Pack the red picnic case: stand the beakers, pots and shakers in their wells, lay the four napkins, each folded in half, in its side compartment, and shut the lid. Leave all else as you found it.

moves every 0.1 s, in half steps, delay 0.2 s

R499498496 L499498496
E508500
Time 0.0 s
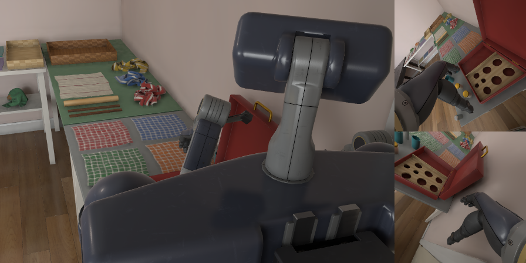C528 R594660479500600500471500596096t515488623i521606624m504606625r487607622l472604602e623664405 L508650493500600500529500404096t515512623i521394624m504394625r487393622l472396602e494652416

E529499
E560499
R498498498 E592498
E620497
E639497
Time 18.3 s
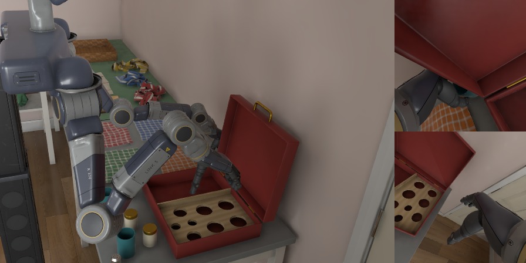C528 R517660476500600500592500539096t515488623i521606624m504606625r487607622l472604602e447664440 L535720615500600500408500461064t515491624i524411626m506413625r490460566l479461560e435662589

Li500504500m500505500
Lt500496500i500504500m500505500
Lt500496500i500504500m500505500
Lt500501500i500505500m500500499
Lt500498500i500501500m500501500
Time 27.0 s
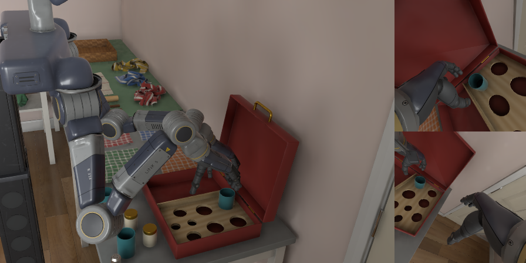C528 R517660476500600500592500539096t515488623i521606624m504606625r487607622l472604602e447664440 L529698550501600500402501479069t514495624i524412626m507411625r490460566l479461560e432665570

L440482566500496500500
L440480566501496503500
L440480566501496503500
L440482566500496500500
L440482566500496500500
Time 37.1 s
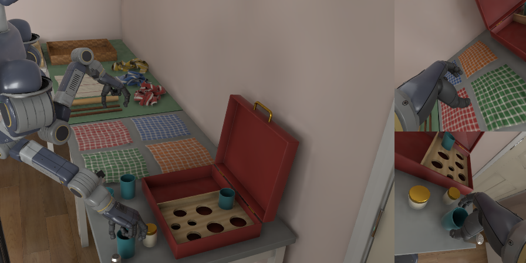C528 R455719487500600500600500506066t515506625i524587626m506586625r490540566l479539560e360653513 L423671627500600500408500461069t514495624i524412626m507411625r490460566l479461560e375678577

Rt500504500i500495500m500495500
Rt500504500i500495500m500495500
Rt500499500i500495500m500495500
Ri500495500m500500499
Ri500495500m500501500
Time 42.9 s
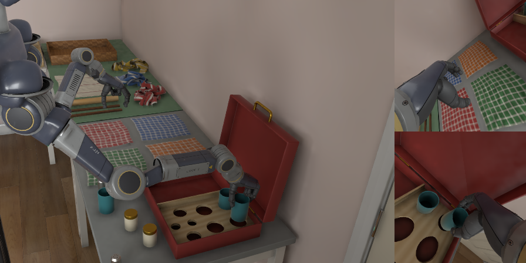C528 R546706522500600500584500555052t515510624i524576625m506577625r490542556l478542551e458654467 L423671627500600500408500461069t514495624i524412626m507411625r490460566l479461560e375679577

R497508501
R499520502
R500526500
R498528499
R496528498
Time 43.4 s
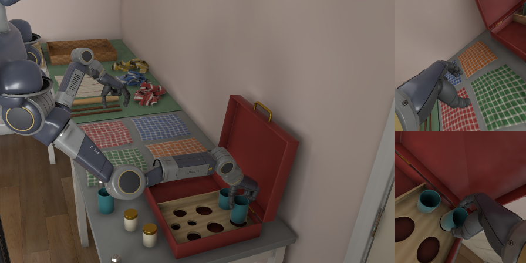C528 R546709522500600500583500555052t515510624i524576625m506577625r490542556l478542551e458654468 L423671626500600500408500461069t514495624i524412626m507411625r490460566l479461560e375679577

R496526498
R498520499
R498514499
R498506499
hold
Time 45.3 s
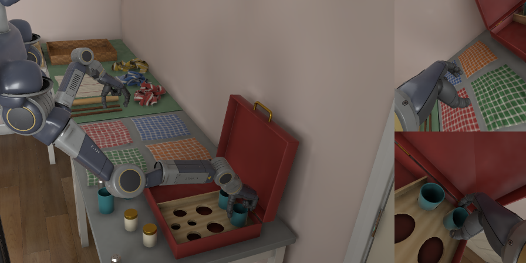C528 R547717522500600500584500555069t515504624i524588625m507589625r490540562l478539557e457655470 L423671627500600500408500461069t514495624i524412626m507411625r490460566l479461560e375679577

Rr500500502
Rr500500502
R496486498t500497500i500503500m500503500
R496462498
R492442499i500503500
R488428502
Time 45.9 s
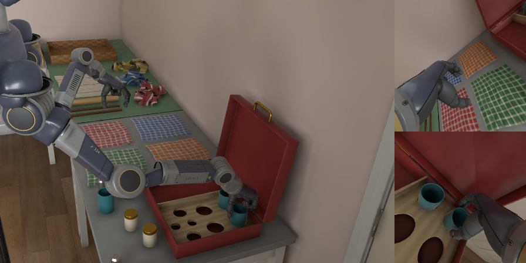C528 R546715522500600500583500555072t515503624i524590625m507590625r490540566l478539560e457655469 L423671627500600500408500461069t514495624i524412626m507411625r490460566l479461560e375679577

R476432505
R458448512500496500500
R439470522499494502500e479518482
R425488529499492502500e471526486
R419496531500490500500e465532490
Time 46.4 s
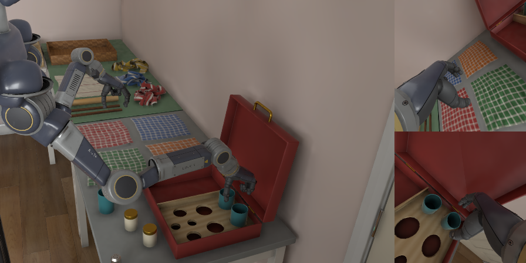C528 R541700523501600500583499556075t515502624i524592626m507592625r490540566l478539560e455657465 L423671626500600500408500461069t514495624i524412626m507411625r490460566l479461560e375679577

R415498531502492501500
R415498531501492503500
R415500531499492502500
R417498532500492500500
R417498532500490500500
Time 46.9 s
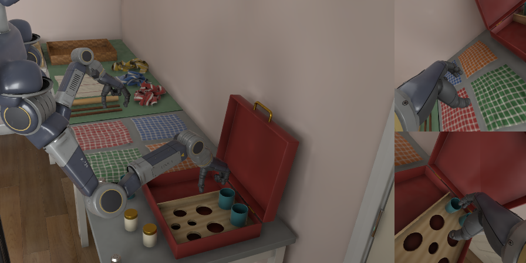C528 R519698532500600501578500562075t515502624i524592626m507592625r490540566l478539560e445666462 L423671627500600500408500461069t514495624i524412626m507411625r490460566l479461560e375679577

R415498531500490500500
R415500531499492502500
R417500532499492502500
R417498532500492500500e472514505
R415498531500492500500e472512504
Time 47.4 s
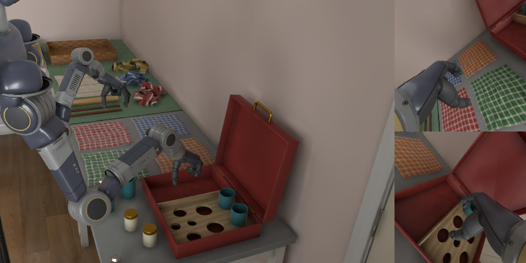C528 R494698542500600500573500569075t515502624i524592626m507592625r490540566l478539560e432674464 L423671627500600500408500461069t514495624i524412626m507411625r490460566l479461560e375679577

R415498531500492500500
R415500531500492500500
R415500531499492502500
R415498531499490502500
R418498530500490500500
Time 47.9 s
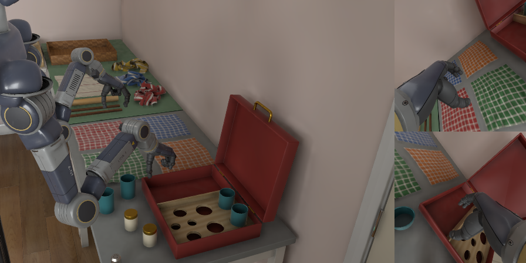C528 R470698551500600500567500574075t515502624i524592626m507592625r490540566l478539560e423677466 L423671627500600500408500461069t514495624i524412626m507411625r490460566l479461560e375679577

R419502531502492501500
R423508528502492501500
R437522521500494500500
R457542514500496500500
R475558509
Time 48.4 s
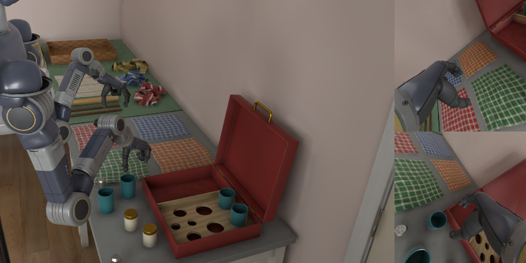C528 R448699560500600501561499579075t515502624i524592626m507592625r490540566l478539560e417679468 L423671627500600500408500461069t514495624i524412626m507411625r490460566l479461560e375679577

R488568502
R496564498
R498552499
R501536498500500500500
hold
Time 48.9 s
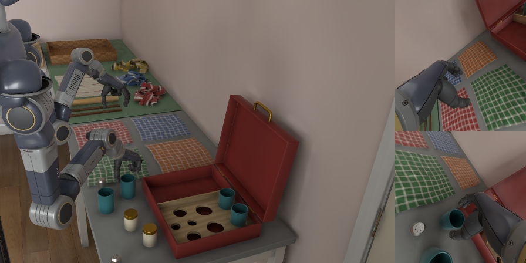C528 R444714562500600500560500580075t515502624i524592626m507592625r490540566l478539560e407680467 L423671627500600500408500461069t514495624i524412626m507411625r490460566l479461560e375679577

hold
hold
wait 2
R499500497
hold
hold
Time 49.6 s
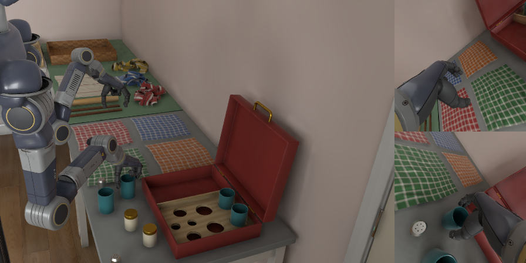C528 R444719562500600500560500580075t515502624i524592626m507592625r490540566l478539560e405681466 L423671627500600500408500461069t514495624i524412626m507411625r490460566l479461560e375679577

hold
Rt500506500i500496500m500495500
hold
Ri500495500m500495500
Rt500505500i500495500m500495500
Rt500505500i500495500m500495500
Ri500495500m500495500
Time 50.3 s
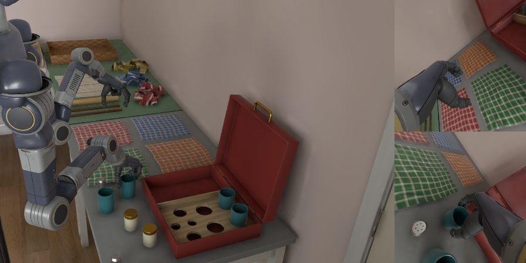C528 R444719561500600500560500580065t515507624i524588625m507587625r490540566l478539560e405681466 L423671627500600500408500461069t514495624i524412626m507411625r490460566l479461560e375679577

Rt500504500i500495500m500495500
Rt500504500i500495500m500495500
Rt500499500i500495500m499500500
Ri500499500m500501500
Rt500505500i500499500m500498500l501500499
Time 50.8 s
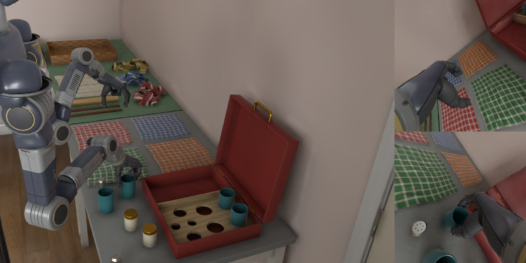C528 R444719561500600500560500580053t515512624i524580626m506580626r490540566l478539560e405681466 L423671627500600500408500461069t514495624i524412626m507411625r490460566l479461560e375679577

Rt500511499i499497499m500495499r500501498l501501498
Rt501514499i499495500m500493499r500500497l501500497
Rt501512499r500500497l501500497
Rt501512499i500493500m500493499r500500497l501500497
Ri500493499r500500497
Rt500512499r500500497l500500498
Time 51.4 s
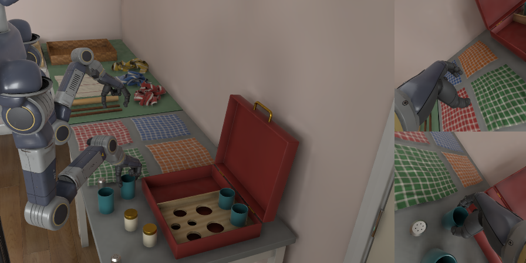C528 R444719561500600500560500580052t515513624i524579626m506580626r490540563l479539557e405681466 L423671627500600500408500461069t514495624i524412626m507411625r490460566l479461560e375679577

hold
Ri499495499r500501497l500500498
R499486497
R499464497
R498438499r499501498l500501499e545496502
R498420499
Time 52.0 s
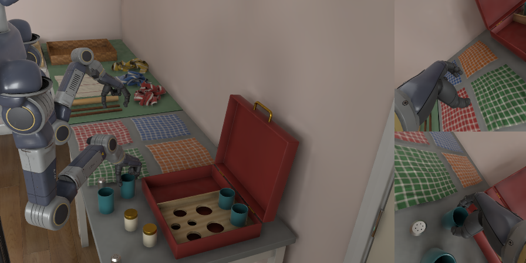C528 R444717561500600500560500580051t515513624i524578625m506580626r490541558l479539553e405681466 L423671627500600500408500461069t514495624i524412626m507411625r490460566l479461560e375679577

R502416494
R507418494t501513499r500501499l500501499
R518432488
R533450479
R551470467500502500500
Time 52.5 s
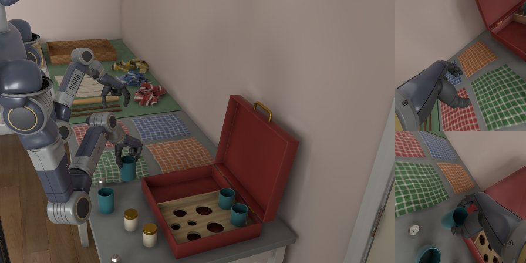C528 R445695561500600500560500580051t515513624i524578625m506580626r490542556l478541552e419679469 L423671627500600500408500461069t514495624i524412626m507411625r490460566l479461560e375679577

R564488457
R572498454500502500500e503498477
R574502453500504500500e509496478
R577502452
R575500451
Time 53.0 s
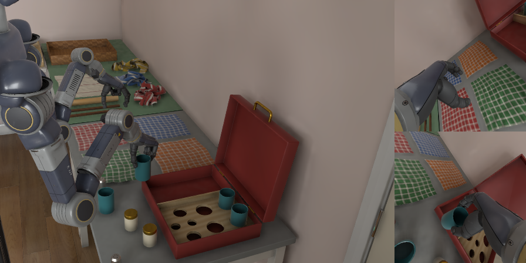C528 R462690551500600500561500579051t515513625i524579625m506580626r490542556l478541551e423677466 L423671627500600500408500461069t514495624i524412626m507411625r490460566l479461560e375679577

R574500453500502500500
R573500455500504500500
R574500453
R574500453501502498500
R574500453501504498500
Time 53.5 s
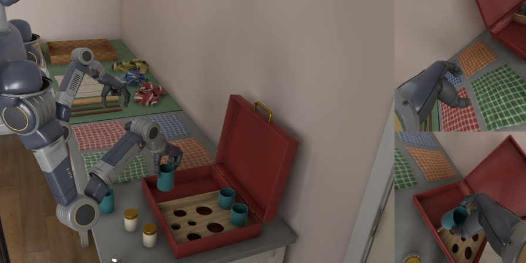C528 R483691538499600500563500578051t515513625i524579625m506580626r490542556l478541551e427675461 L423671627500600500408500461069t514495624i524412626m507411625r490460566l479461560e375679577

R574500453
R574500453
R574500453500502500500e538474481
R574500453500504500500e540472482
R574500453
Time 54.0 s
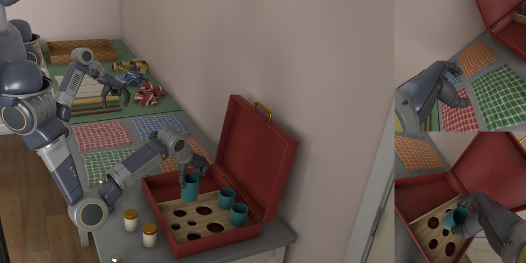C528 R504692525500600500564500577051t515513625i524579625m506580626r490542556l478541551e435671457 L423671627500600500408500461069t514495624i524412626m507411625r490460566l479461560e375679577

R568506457499502497500
R561514463499502497500
R544528473
R521544485
R507552494
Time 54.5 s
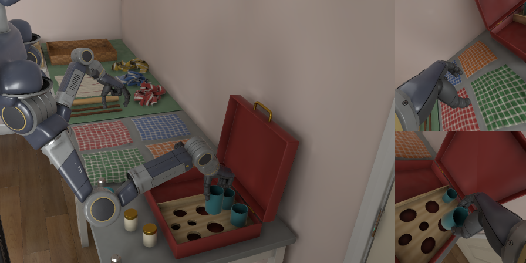C528 R524694514500600500566500575051t515513625i524579625m506580626r490542556l478541551e444664454 L423671626500600500408500461069t514495624i524412626m507411625r490460566l479461560e375679577

R499546497
R496530498
R497512501
hold
hold
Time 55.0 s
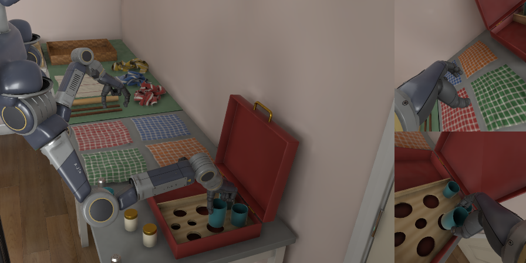C528 R526706512500600500566500575051t515513625i524579625m506580626r490542556l478541551e443666455 L423671626500600500408500461069t514495624i524412626m507411625r490460566l479461560e375679577

hold
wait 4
R496508500
R495520502
R497528501
R498528499
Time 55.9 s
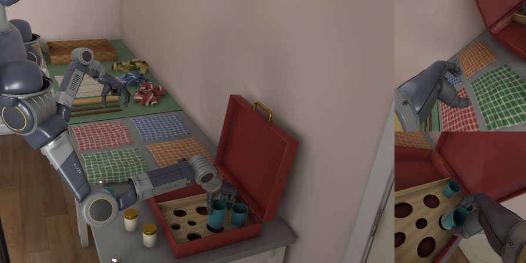C528 R526707513500600500566500575051t515513625i524579625m506580626r490542556l478541551e442666455 L423671626500600500408500461069t514495624i524412626m507411625r490460566l479461560e375679577

R498528499
R497524501
R497520501
R498514499
R498506499
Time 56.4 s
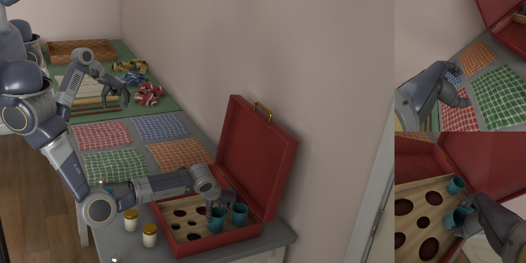C528 R526715513500600500566500575051t515513625i524579625m506580626r490542556l478541551e441667457 L423671626500600500408500461069t514495624i524412626m507411625r490460566l479461560e375679577

R498500499
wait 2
Rt500506499i500497500m500496499
Rt499500500i500499500m500499500
Rt500499500i500502500m500502500
Rt500498500i500503500m500503500
Rt500497500i500504500m500504500
Rt500494500i500507500m500506500r500499502l500500502
Rt500495500r500497503l501498503
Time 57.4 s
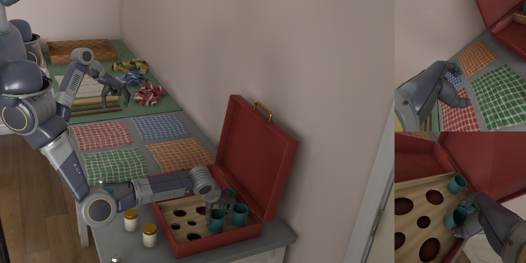C528 R526717513500600500566500575055t515511624i524580625m506582626r490542556l478541551e441667457 L423671627500600500408500461069t514495624i524412626m507411625r490460566l479461560e375679577

Rt500498500r500499506l501498505
Rr500499504l500499503
Rr500500503l500500502
Rr500500502l500500502
Rr500500502l501499502
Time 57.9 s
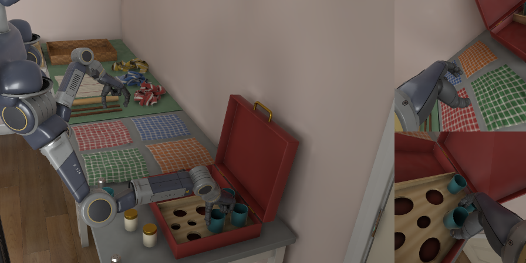C528 R526717513500600500566500575066t515506624i524587625m506587626r490540562l478539556e441667457 L423671627500600500408500461069t514495624i524412626m507411625r490460566l479461560e375679577

Rr500500502l501500502
Rr500500502l501500502
Rr500500502
R498486499t500497500i500503500m500503500l500500501
R498464499e508492491
R496442500i500503500e512488488
R490428502
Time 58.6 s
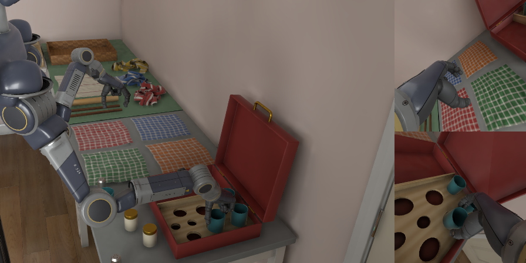C528 R526715513500600500566500575069t515505624i524589625m506589626r490540566l479539559e441667457 L423671627500600500408500461069t514495624i524412626m507411625r490460566l479461560e375679577

R479432504
R462450508
R442470514
R426486521499498502500
R416496523
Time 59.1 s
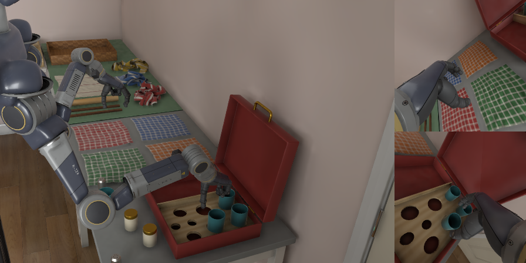C528 R518698515501600500566499575072t515503624i524591625m506590626r490540566l479539560e438668454 L423671626500600500408500461069t514495624i524412626m507411625r490460566l479461560e375679577

R414498522500496500500
R414498522
R413500522
R413500522501498503500
R414498522
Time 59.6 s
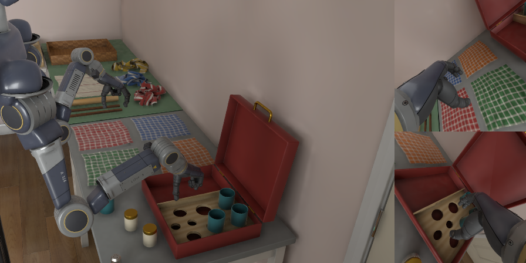C528 R494698521501600500565500576072t515503624i524591625m506590626r490540566l479539560e421677458 L423671627500600500408500461069t514495624i524412626m507411625r490460566l479461560e375679577

R415498521500496500500
R414498522
R414500522
R414500522499498502500
R414498522499496502500
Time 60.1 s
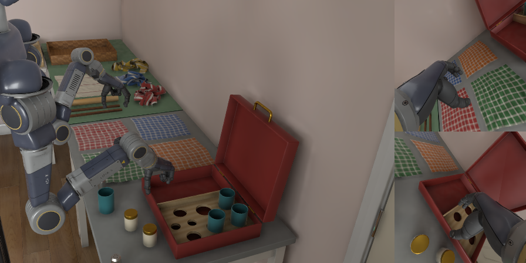C528 R473698527500600501563499578072t515503624i524591625m506590626r490540566l479539560e404680465 L423671627500600500408500461069t514495624i524412626m507411625r490460566l479461560e375679577

R415498521e398482546
R415500521500498500500e394472540
R414498522500498500500e405466518
R414500522498496499500e426468486
R418502519e441472466
